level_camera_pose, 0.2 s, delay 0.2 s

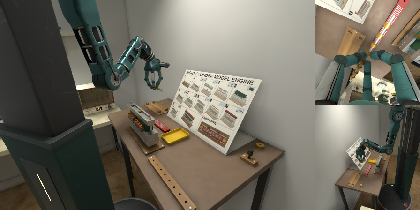R -33 205 812, 1 100 1, -87 1 -49, 14, tips 0 -13 153, 14 8 151, -14 8 151. Base. Camera 395, -3 37 93, 100 7 0
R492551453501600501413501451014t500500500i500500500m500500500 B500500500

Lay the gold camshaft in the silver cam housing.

R491550450500600500413500451000t500508497i495498498m503498499
